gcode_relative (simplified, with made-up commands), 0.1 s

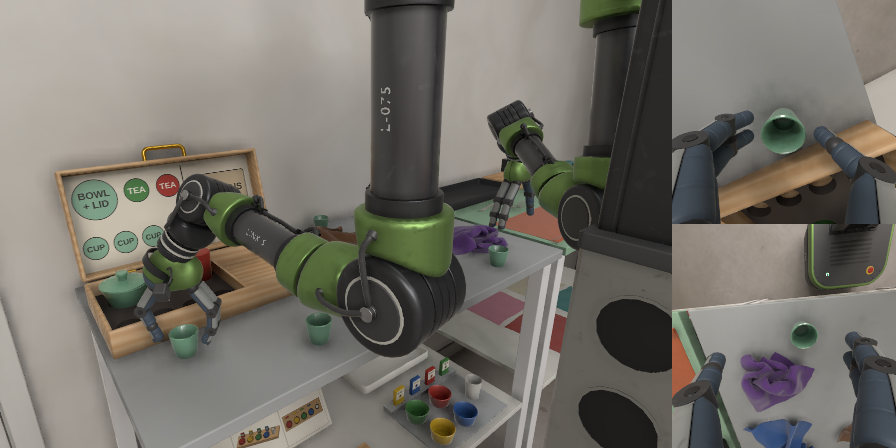R 299 -431 973, 0 0 -100, 0 100 0, 126, tips 0 -75 146, 12 74 147, -12 74 147. L 439 333 893, 0 0 -100, 58 81 0, 66, tips 0 42 145, 12 -41 147, -12 -41 147. Base. Camera -204 505 1290, 75 -58 -32, -62 -79 -1

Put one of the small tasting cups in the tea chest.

T2 G91 G1 X0.0 Y0.0 Z0.0 A0.0 B0.0 C0.0 S56.4
T2 M100 (thumb) 0.0 -6.1 0.0
T2 M100 (index) 0.0 6.1 0.0
T2 M100 (middle) 0.0 6.2 0.0
